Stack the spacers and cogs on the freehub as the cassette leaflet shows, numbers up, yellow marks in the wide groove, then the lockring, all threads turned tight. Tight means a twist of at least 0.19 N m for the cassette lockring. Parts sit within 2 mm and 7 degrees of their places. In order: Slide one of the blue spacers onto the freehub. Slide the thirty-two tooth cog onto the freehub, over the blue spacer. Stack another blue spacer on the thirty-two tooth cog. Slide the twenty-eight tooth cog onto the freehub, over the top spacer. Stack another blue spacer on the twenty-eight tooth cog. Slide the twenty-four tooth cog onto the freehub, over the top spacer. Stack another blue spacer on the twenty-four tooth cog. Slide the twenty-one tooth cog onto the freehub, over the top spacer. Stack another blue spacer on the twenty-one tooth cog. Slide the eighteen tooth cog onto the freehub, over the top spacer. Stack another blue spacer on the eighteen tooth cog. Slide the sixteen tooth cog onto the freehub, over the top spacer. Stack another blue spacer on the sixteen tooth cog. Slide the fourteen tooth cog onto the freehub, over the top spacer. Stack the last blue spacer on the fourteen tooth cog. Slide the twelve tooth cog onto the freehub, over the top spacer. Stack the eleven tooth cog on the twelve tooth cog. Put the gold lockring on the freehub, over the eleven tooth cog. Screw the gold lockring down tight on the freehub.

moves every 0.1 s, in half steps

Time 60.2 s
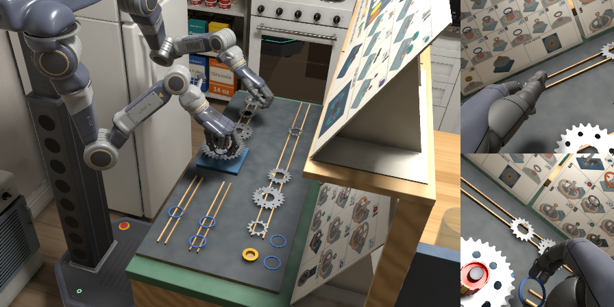C537 R503694520502600499595498469036t515521624i524571625m506571625r490541557l478542551e420694515 L527701582496596471405505529000t564404579i523419605m505415611r487422606l468432591e449684652

R507488590r500501499 L498498500
R503500569
R500510544
R499508522
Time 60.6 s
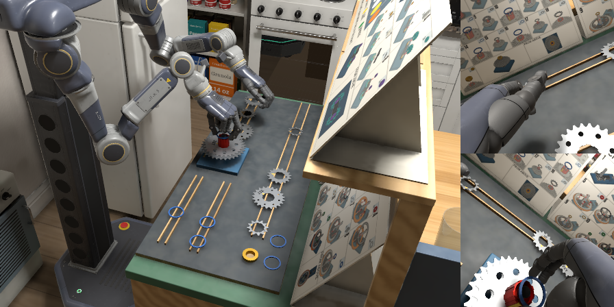C537 R504693536502600499595498469036t515521624i524571625m506571625r490542556l478542551e424693519 L527700582496596471405505529000t564404579i523419605m505415611r487422606l468432591e449684652

hold
hold
hold
hold
R502504496503500508500
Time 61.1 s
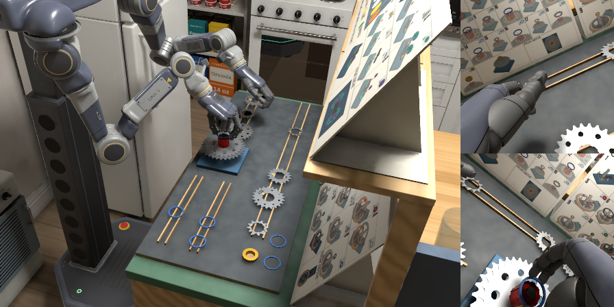C537 R504693537502600500595498469036t515521624i524571625m506571625r490542556l478542551e424693519 L527700582496596471405505529000t564404579i523419605m505415611r487422606l468432591e449684652

R505508495506500517500
R503508494504500513500
R498506498
R496504499
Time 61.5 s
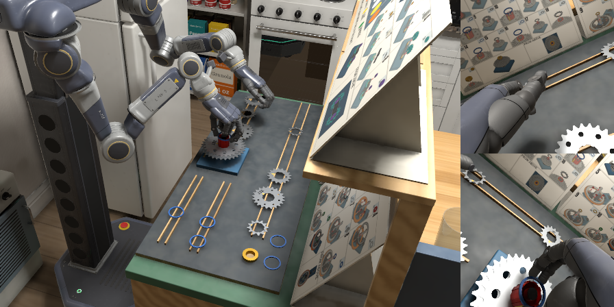C537 R505695536493600502595507469036t515521624i524571625m506571625r490542556l478542551e428692519 L527701582496596471405505529000t564404579i523419605m505415611r487422606l468432591e449684652

hold
R494500499
R494500499
R496500501499500496500
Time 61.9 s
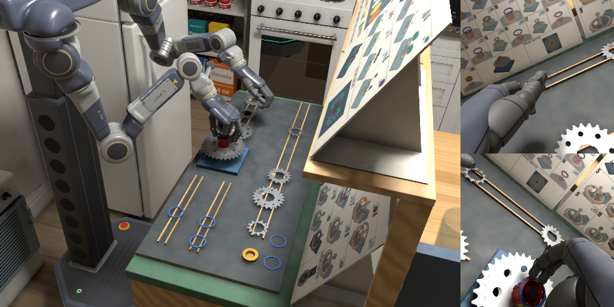C537 R504696536493600502595507469036t515521624i524571625m506571625r490542556l478542551e427692519 L527700582496596471405505529000t564404579i523419605m505415611r487422606l468432591e449684652

R496498501497500492500
R494498499497500492500
R496500498497500492500
R498502498497500494500
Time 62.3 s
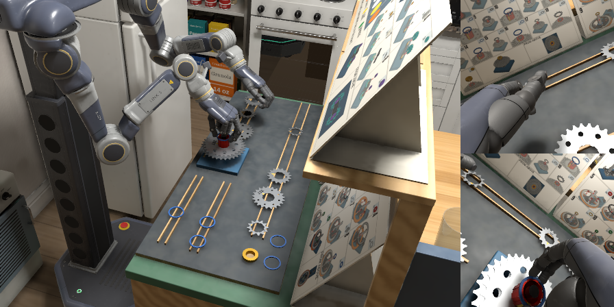C537 R504696536499600500595501469036t515521624i524571625m506571625r490542556l478542551e424693519 L527700582496596471405505529000t564404579i523419605m505415611r487422606l468432591e449684652

R498500500499500496500
hold
R498500498500500498500
hold
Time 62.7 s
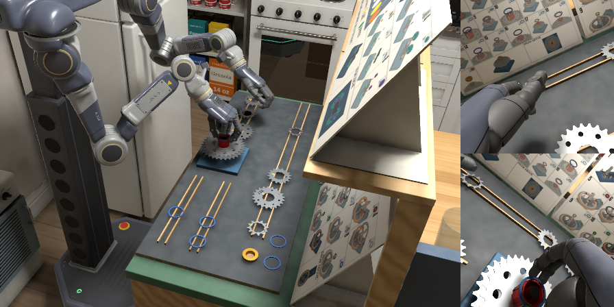C537 R504696536502600499595498469036t515521624i524571625m506571625r490542556l478542551e423694518 L527700582496596471405505529000t564404579i523419605m505415611r487422606l468432591e449684652

hold
R498510500
R498522500
R496522498
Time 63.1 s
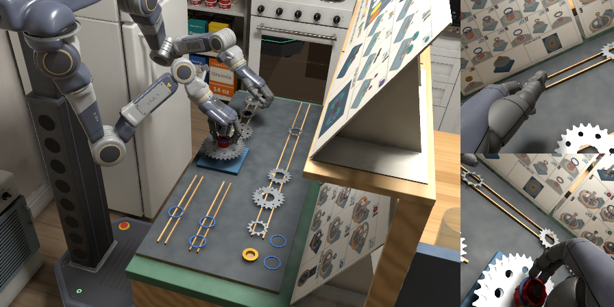C537 R504699536502600499595498469036t515521624i524571625m506571625r490542556l478542551e421694518 L527700582496596471405505529000t564404579i523419605m505415611r487422606l468432591e449684652

R496518498t500509498i500496499m500496499r500501500
Rt500503500i500499500m500498500
R498502500t500499500i500501500m500501500r500499500
Rt500498500i500502500m500502500r500499500
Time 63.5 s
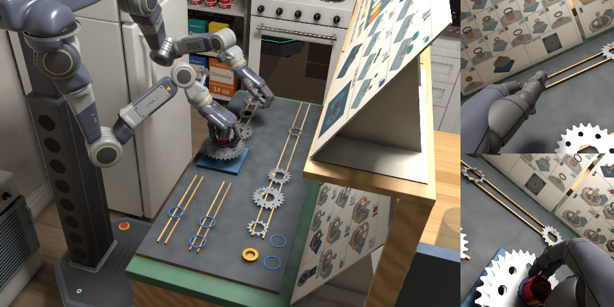C537 R504701536502600499595498469037t515520624i524572625m506572626r490543556l478542551e420694517 L527700582496596471405505529000t564404579i523419605m505415611r487422606l468432591e449684652

Rt500497500i500503500m500503500
Rt500496500i500504500m500504500
Rt500495500i500504500m500504500r500500503l501498504
Rr500499503l500499503
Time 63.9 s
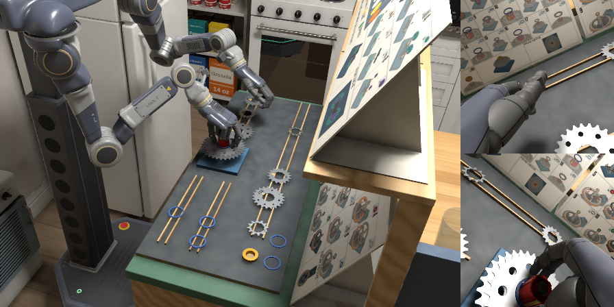C537 R504701536502600499595498469045t515517624i524576625m506576626r490542557l478541551e420694517 L527700582496596471405505529000t564404579i523419605m505415611r487422606l468432591e449684652

Rt500497500r500499507l501498506
Rl500499503
R498496498l500500503 L496500498
R498482498r500500502l500500502 L494508487
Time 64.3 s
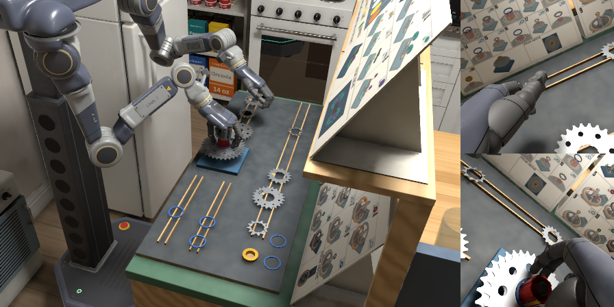C537 R504701536502600499595498469049t515514624i524577625m506578626r490541563l478539557e420694517 L527701581496596471405505529000t564404579i523419605m505415611r487422606l468432591e449684652

R498466500t500501500r500500502 L491520475
R494454503 L485534460
R491448511t500502500r500500502l500500501 L480542451
R483468524500498500500 L481536457
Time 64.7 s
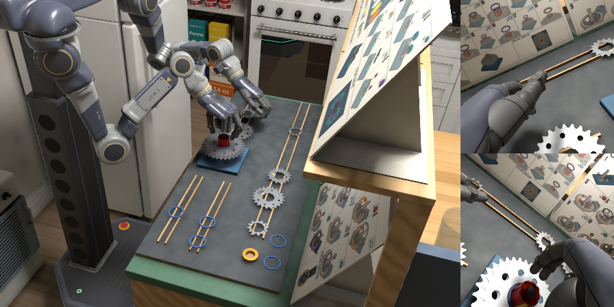C537 R504692537502600500595498469048t515515624i524577625m506578626r490540565l478539558e425693519 L524708574496596471405505529000t564404579i523419605m505415611r487422606l468432591e447687647

R475494541502496500500 L488524470
R464516560502494498500 L492512485498498500500
R459526571502494498500l501499501
R456532577502494498500
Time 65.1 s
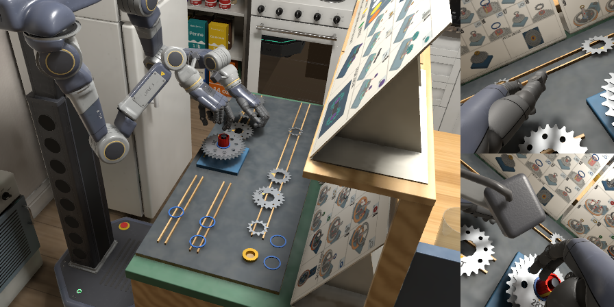C537 R497694550503600501596498472047t515516624i524577625m506578626r490540566l478539559e422694520 L523711569496595470404505528000t564404579i523419605m505415611r487422606l468432591e445689644

R456534577502496498500
R456534575502496498500
R459530569504494499500
R467524554
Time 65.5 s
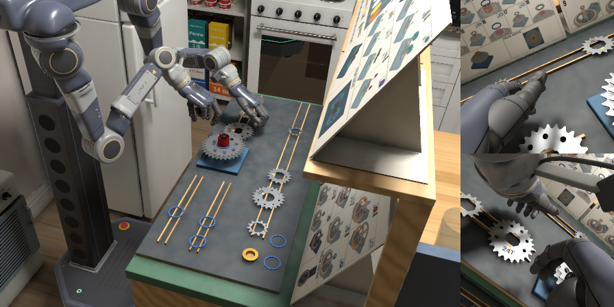C537 R488701567504600503597497476047t515516624i524577625m506578626r491540566l479539560e418694521 L523711570496595470404505529000t564404579i523419605m505415611r487422606l468432591e445689644

R477516535502496500500
R488506517
hold
R496500499
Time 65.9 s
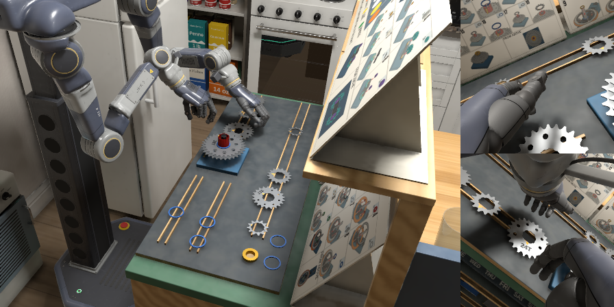C537 R485703572504600504597497478047t515516624i524577625m506578626r491540566l479539560e418694521 L523711570496595470404505529000t564404579i523419605m505415611r487422606l468432591e445689644

hold
Ri500501500
Rt515506501i500511500m500505501r500500501
Rt541528493i501533495m500517502r500498514l500499504
Rt553550477i502554481m499551495r496523546l496508529
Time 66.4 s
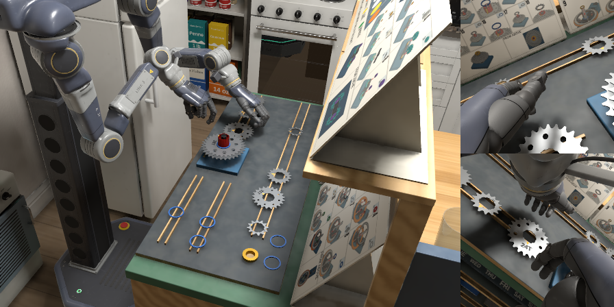C537 R485704572504600504597497478050t531522625i524590625m506583627r491539569l479538561e418695521 L523711570496595470404505529000t564404579i523419605m505415611r487422606l468432591e445689644

Rt538566460i502549476m498566479r490574549l488542544
Rt506564454i501530481m498554476r491604515l477576526
Rt486544469m499522486r496584487l482572501
Rt484524482i500506494m500508492r501531486l493538490
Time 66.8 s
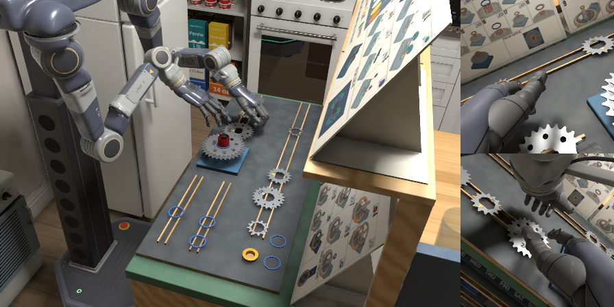C537 R485704572504600504597497478033t565596578i526638602m504649607r481634607l459605599e418695521 L523711570496595470404505529000t564404579i523419605m505415611r487422606l468432591e445689644

Rt493505498i501500500m500494505r502503497l500512492
Rt495493509i502489510m500450520r502471517l501495504
Rt491484517i503480516m500402500r505422508l508460511
Rt481479517i502477516m501402459r507403469l517426490
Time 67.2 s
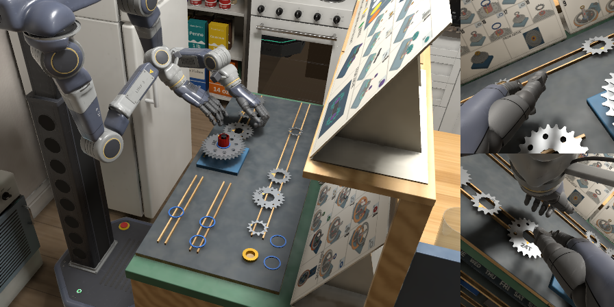C537 R485704572504600504597497478014t555599580i528634606m504622623r484624613l460612595e418695521 L523711570496595470404505529000t564404579i523419605m505415611r487422606l468432591e445689644

Rt480483511m502440442r506428444l517432461
Rt484490505i500491505r503474446l516464454
Rt493495501i500493503l507494469
Rt498497502m500500493l500500491
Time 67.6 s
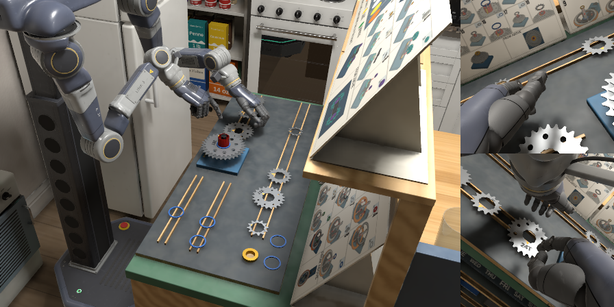C537 R485704572504600504597497478000t533580594i529613620m506539569r490537561l478537560e418695521 L523711570496595470404505529000t564404579i523419605m505415611r487422606l468432591e445689644

R498502500t500498501m500501495l500500496
R498522500t500499500r500500499
R498544500l500500498 L498502500
R498544500l500500498 L498512500
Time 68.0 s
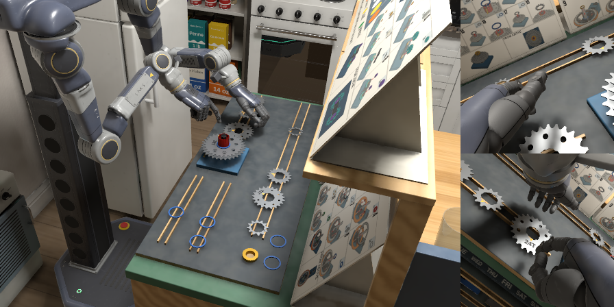C537 R485709572504600504597497478000t533578594i529610621m506540564r490537559l478537556e415695520 L523711570496595470404505529000t564404579i523419605m505415611r487422606l468432591e445689644

R498534500 L496524498502502500500
R498528498 L496528498
R498524498 L498524500
R496516499 L498516500
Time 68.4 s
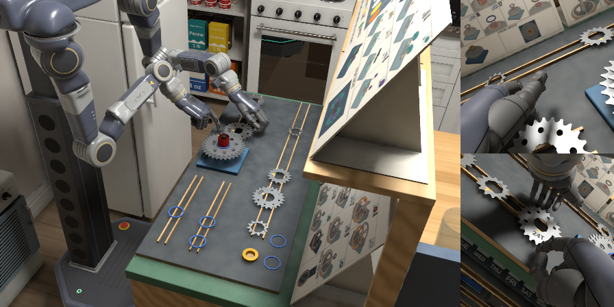C537 R485716572504600504597497478000t533578594i529610621m506540564r490537559l478537554e413696518 L523717570496596471405505529000t564404579i523419605m505415611r487422606l468432591e444689644

R498508500 L496508499
R502502498 L492504499
R508500499 L488500498
R510500499 L486500498
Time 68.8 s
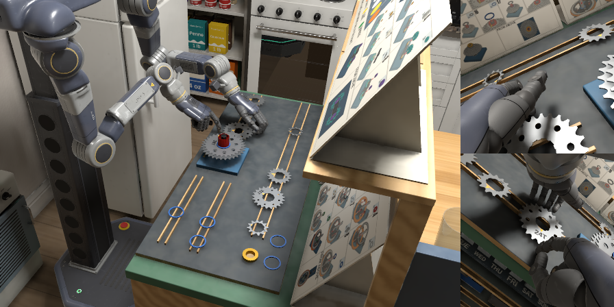C537 R486717572504600504597497478000t533578594i529610621m506540564r490537559l478537554e413696518 L522718570496596471405505529000t564404579i523419605m505415611r487421606l468432591e442689644

R508500499 L488502498
R504500499 L490502499
R504500499i500501500 L490500499
R502498498 Lm500502500
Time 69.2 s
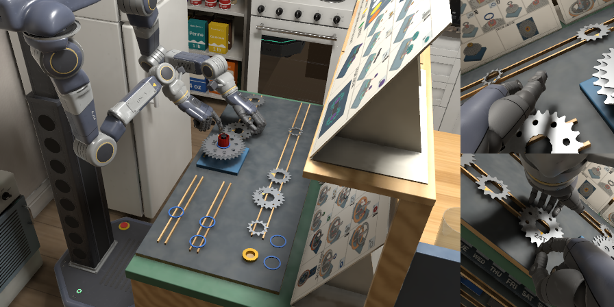C537 R487717572504600504597497478000t533578594i528607622m506540564r490537559l478537554e413695518 L520718570496596471405505529000t564404579i523419605m505413611r486420606l468432591e441689645

R500496500 L494498499m499503500
R500492500i500505499 L494492499m499504500r501503500
R500486498i501506498 L496486498m500505500
R498482498 L496482498
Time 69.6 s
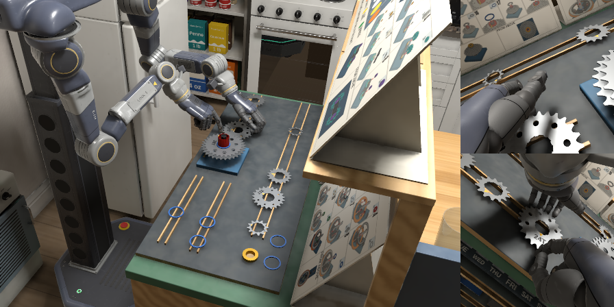C537 R487715572504600504598497478000t533578594i528605623m506540564r490537559l478537554e414695519 L520717570496596471405505529000t564404579i523419605m504414611r487421606l468432591e441689645

R500480498i501508497 L494482497
R500486500i501507497 Lm500504499r500502500
hold
Ri501508497
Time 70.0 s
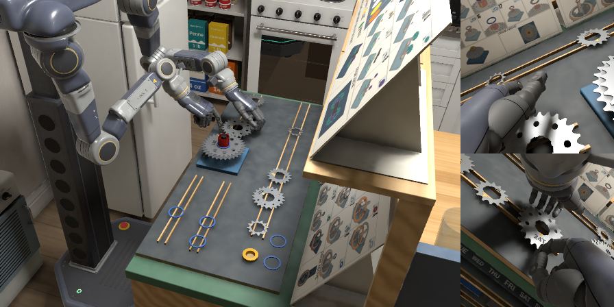C537 R487713572503600504598497478000t533578594i528605623m506540564r490537559l478537554e415695519 L520715570496596471405505529000t564404579i523419605m505415611r487422606l468432591e442689644

Ri501510496 Lm500504499
R501494496500502498500i501511496 L495494495
R496480487500504498500i502511496 L490480485500502500500
R491464477500508500500i502512495 L484464470500506500500r500502499
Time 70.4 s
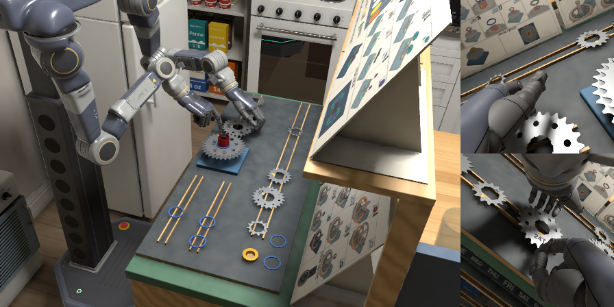C537 R487712571504600504597497477000t533578594i528607623m506540564r490537559l478537554e415695519 L520713569496596471405505530000t564404579i523419605m505415611r487422606l468432591e443690643

R487442462500512500500 L478444451500510500500
R484426450500514498500i502511495 L474428434500514500500e566498476
R480428439500516498500i502512495 L467430423500516500500m500505498e585486481
R476440432500516500500i502513494 L465442415500516500500e592480477
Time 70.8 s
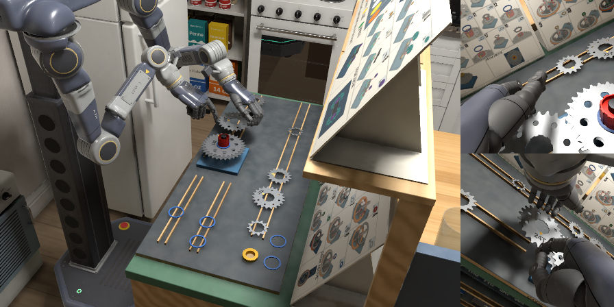C537 R483698561505600504595497468000t533578594i529607622m506540564r490537559l478537554e416695519 L516700556493596472408505539000t564404579i523419605m505415611r486421606l468432591e456689639

R473466424500516500500 L462468406498516500500e581482466
R474492420500516500500 L458492402498516500500e562486457
R476506432498514500500i501513494 L462504419498512500500m501506499e541490461
R484508452498510500500 L471506442498508500500e524494471
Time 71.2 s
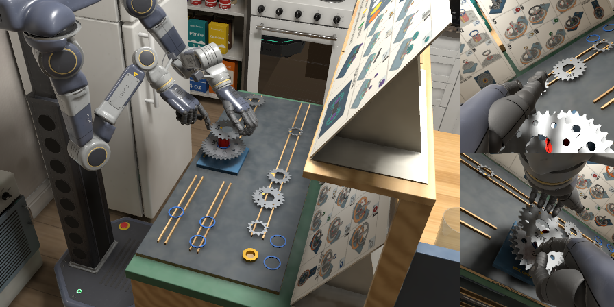C537 R477695546504600503591497458000t533578594i529608622m506540564r490537559l478537554e408696515 L509697537490596473413505548000t564404579i523419605m505415611r486421606l468432591e471685631

R493504475 L482504469r501503500e508500483
Ri502513494 L489502491m500507499
R502498498
Ri502513494
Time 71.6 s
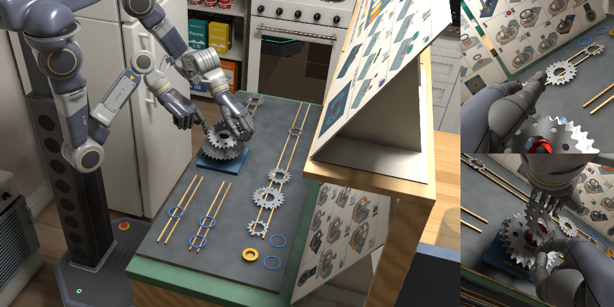C537 R476696543504600503590497457000t533578594i529610621m506540564r490537559l478537554e406696513 L508697533490596472413505549000t564404579i523419605m505414611r487423606l468432591e473685629

Lr500499500
R502496498494502501500 L490498499494502503500m500508498
R502496498485502504500 L490498501485502504500m500509498
R502494500481502506500 L490498503481500506500r500499500
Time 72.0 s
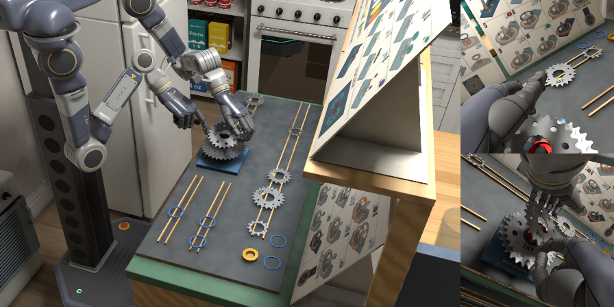C537 R476696543502600497590497457000t533578594i529611621m506540564r490537559l478537554e408696514 L508697533488594467413506550000t564404579i523419605m505414611r487423606l468432591e469686631

R500494502479502505500 L490496503479500507500
R500494502479500505500i500512494 L488496500479502507500m501510498
R502494500481500506500e510496532 L488498498481502508500
R504494501481502504500e494496544 L490498499483500506500m501511497r499499500
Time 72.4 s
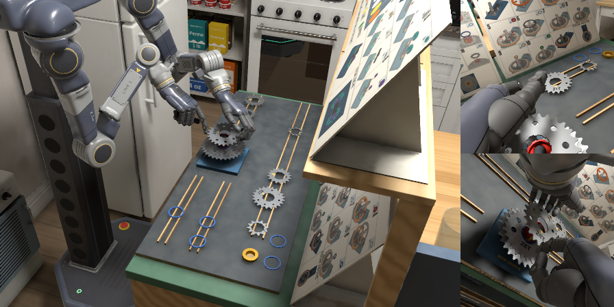C537 R475695543497598482590495457000t533578594i529610622m506540564r490537559l478537554e412696519 L507697533483587454413509549000t564404579i523419605m505414611r487422606l468432591e460690632

R502496502483502504500i501512494e488496543 L490498501483500506500
R500498500487500504500 L490496501487500504500m500512497
Ri501512494 L490498499
hold
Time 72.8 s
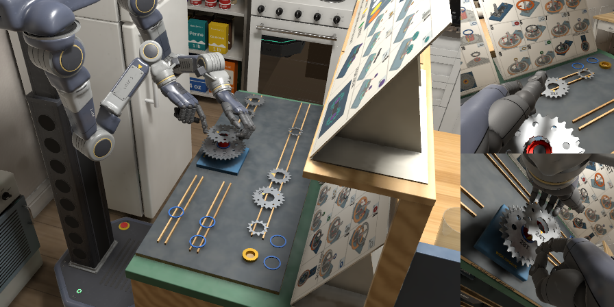C537 R475695543495596473591494458000t533578594i528609622m506540564r490537559l478537554e411695524 L507696533481582446412511547000t564404579i523419605m505415611r486421606l468432591e454691632

R502498496500502498500
Lr501501500
hold
R503496494506502503500i502513493 L490504497503502504500
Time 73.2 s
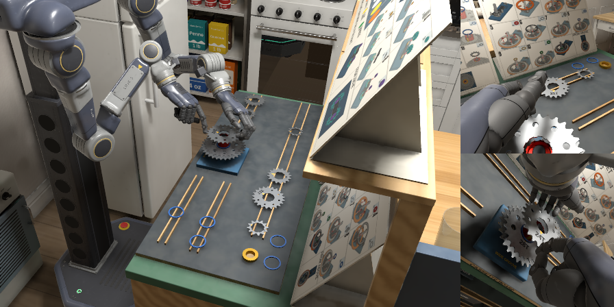C537 R475695543495596474591494458000t533578594i528609622m506540564r490537559l478537554e411695524 L507696533481582447412511547000t564404579i523419605m505416611r487422606l468432591e454691632

R507496491511502507500i502514493e502498518 L493510493511502509500
R507498491511502507500 L495510493511502507500
R504500497i501514494 L493506495
R500500498i501514493 L490502499
